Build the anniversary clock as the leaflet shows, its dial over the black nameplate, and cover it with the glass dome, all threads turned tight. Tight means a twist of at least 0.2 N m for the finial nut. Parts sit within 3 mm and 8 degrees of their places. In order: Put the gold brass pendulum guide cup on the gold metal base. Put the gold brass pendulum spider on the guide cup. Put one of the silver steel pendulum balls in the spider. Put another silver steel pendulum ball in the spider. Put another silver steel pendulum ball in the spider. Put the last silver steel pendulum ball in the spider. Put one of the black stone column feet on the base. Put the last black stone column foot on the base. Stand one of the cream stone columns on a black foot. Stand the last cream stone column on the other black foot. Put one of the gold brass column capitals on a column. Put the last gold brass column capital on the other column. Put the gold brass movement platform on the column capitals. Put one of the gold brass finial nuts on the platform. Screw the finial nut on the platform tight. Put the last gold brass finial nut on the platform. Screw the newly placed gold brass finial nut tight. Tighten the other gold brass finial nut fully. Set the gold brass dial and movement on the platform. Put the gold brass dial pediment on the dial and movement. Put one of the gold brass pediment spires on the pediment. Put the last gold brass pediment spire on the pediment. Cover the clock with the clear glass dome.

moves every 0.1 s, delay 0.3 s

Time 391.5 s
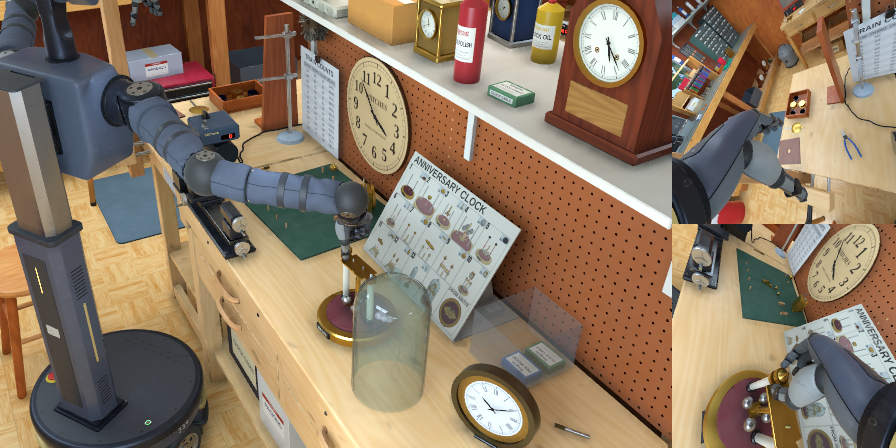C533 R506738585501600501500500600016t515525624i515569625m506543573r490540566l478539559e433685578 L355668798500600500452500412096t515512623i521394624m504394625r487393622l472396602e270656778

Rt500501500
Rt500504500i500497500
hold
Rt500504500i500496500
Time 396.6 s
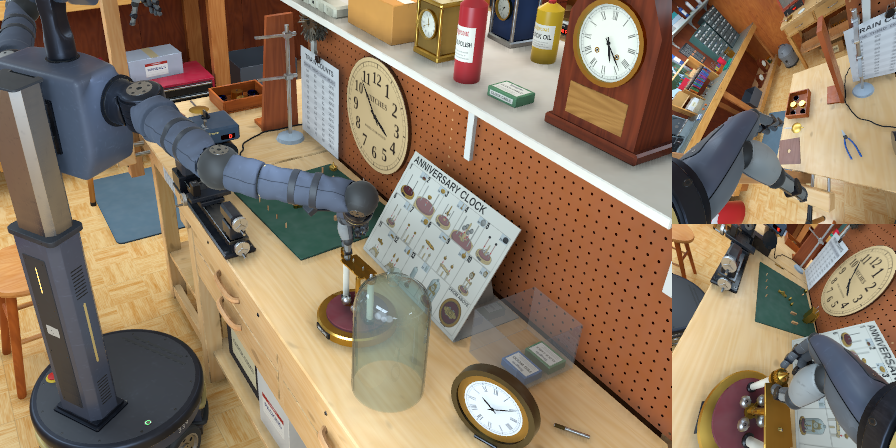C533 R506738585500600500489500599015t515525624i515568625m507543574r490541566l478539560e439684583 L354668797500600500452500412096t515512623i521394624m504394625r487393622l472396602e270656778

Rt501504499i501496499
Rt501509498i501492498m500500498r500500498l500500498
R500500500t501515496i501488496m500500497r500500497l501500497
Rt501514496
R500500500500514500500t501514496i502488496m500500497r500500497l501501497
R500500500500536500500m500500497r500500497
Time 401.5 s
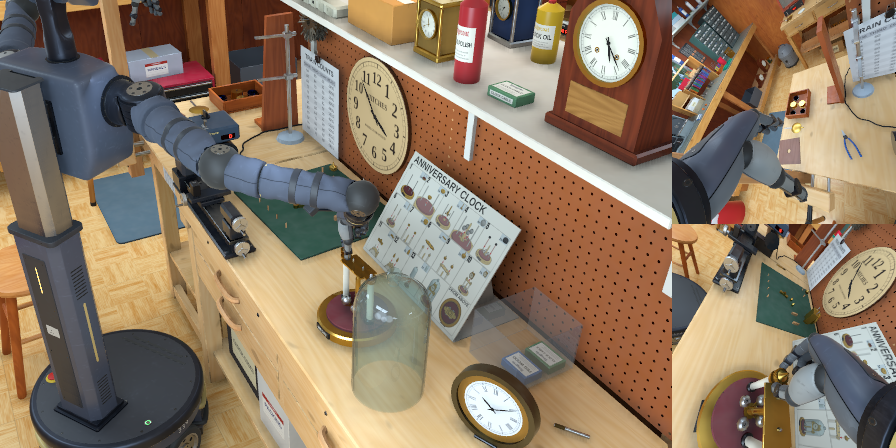C533 R507738586500600500487500599011t515528625i515565626m506544574r490540566l478539560e440684583 L355668798500600500452500412096t515512623i521394624m504394625r487393622l472396602e270656778

Rt501516496i502488496
R500500500500503500500i502487496m500500497r500500497l501500497
R500500500500522500500m500500497r500500497l501500498
R500500500500543500500m500500497l501500498e454502468
R499500499500552500500m500500497r500500497l500500498
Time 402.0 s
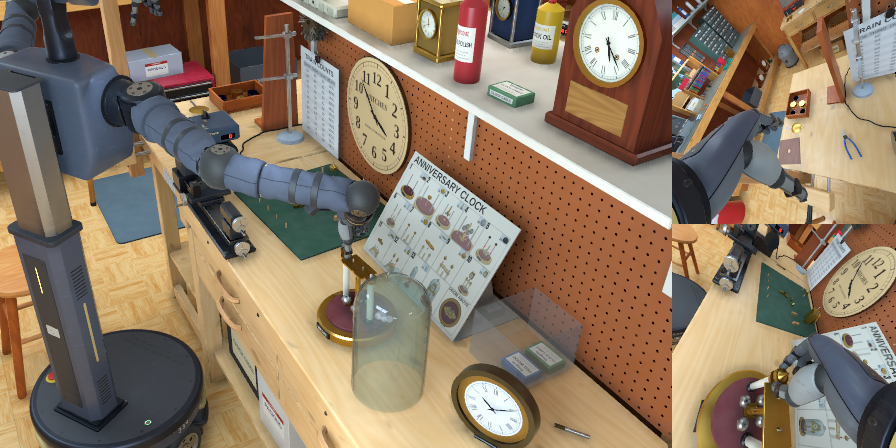C533 R507738586500600500487500599010t515529624i516563625m506544572r490540564l479540557e440684583 L355668798500600500452500412096t515512623i521394624m504394625r487393622l472396602e270656778

R499500499500553499500
R500500499500551499500m500500497r500501497l500500498
R500500500500548499500
R500500499500542499500t503514496m500500497r500501497l500501498e480463494
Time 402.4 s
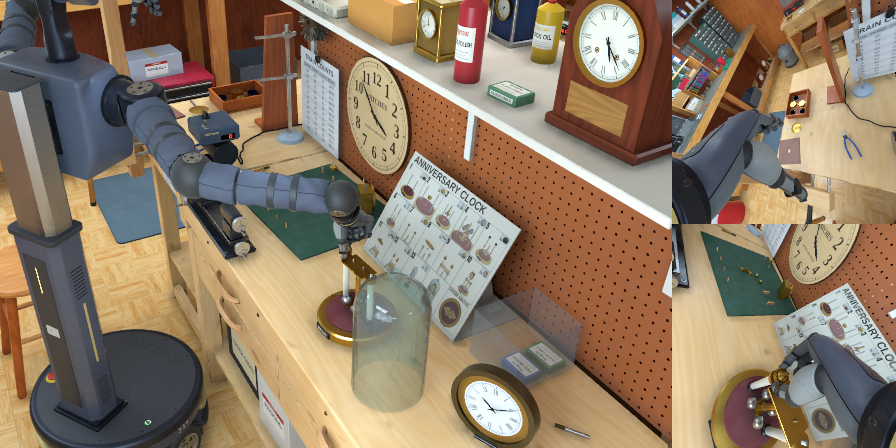C533 R507738586499600499540501592009t514529624i516563626m506544568r490540561l479540555e424684573 L354668798500600500452500412096t515512623i521394624m504394625r487393622l472396602e270656778

R500499499501534499500
R500500499500529500500m500501497r500501498
R500500500500527500500
R500499500500517499500r500501499l500501499e509465511
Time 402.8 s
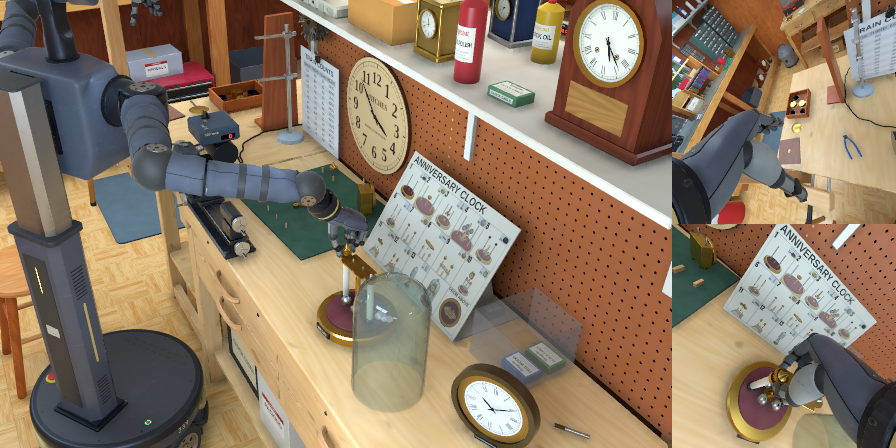C533 R507738585500600499590501543009t514529624i516563626m506544565r490541558l479540553e409673567 L355668798500600500452500412096t515512623i521394624m504394625r487393622l472396602e270656778

hold
R500500500501501500500
hold
hold
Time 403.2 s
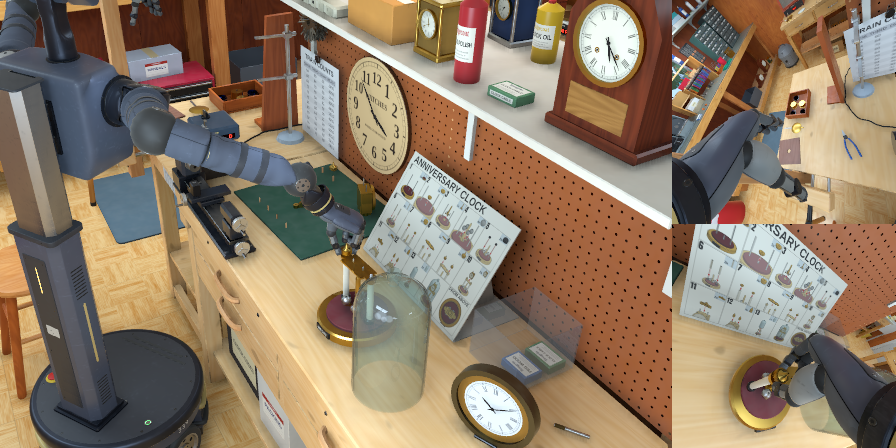C533 R507738585500600499600500508010t515529624i516563626m506545563r490542556l478541552e411656571 L355668798500600500452500412096t515512623i521394624m504394625r487393622l472396602e270656778

Rt502511497i501490497r500501500
Rt501504499i501496499
Rt500499500i500501500r500499500
Rt500498500i500502500r500499500
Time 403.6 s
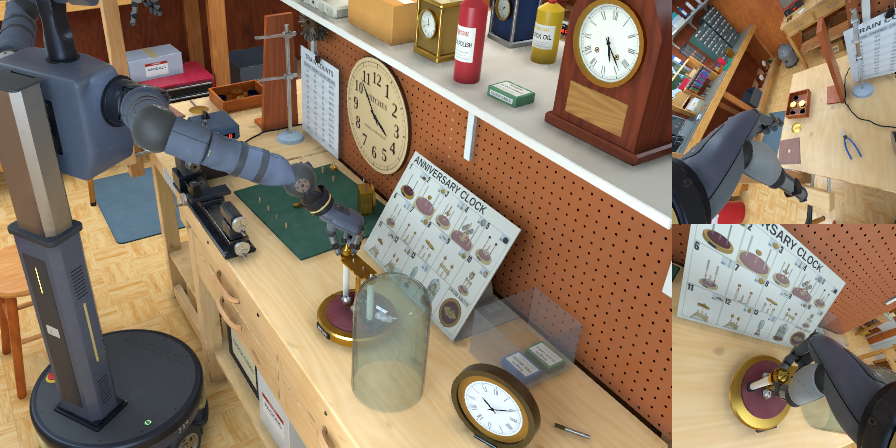C533 R507738585500600500600500507010t515529624i516563626m506545562r490542556l478542551e411656571 L355668798500600500452500412096t515512623i521394624m504394625r487393622l472396602e270656778

Rt500497500i500503500
Rt500497500i500503500
hold
Rt500499500i499502500m500499505r500500503l500499504
R500500500500499500500m500498507r500499503l500499503
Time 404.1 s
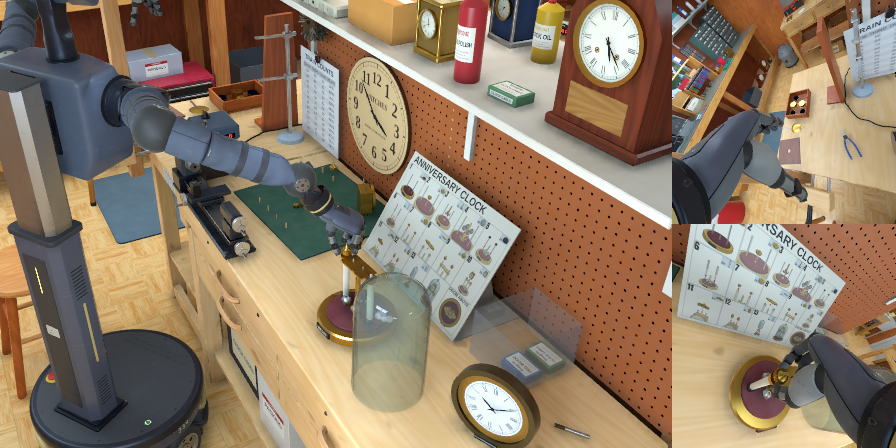C533 R507738585500600500600500507014t515526624i516566626m506545562r490542556l478542551e411656571 L355668798500600500452500412096t515512623i521394624m504394625r487393622l472396602e270656778

R500500500499490500500t500501500m500499508r500499507l501498506e493522492
R500500500499478500500m500500506l500499503
R500500499500472500500m500500505l500500503
R500500499501466500500m500500502r500500502l500500502
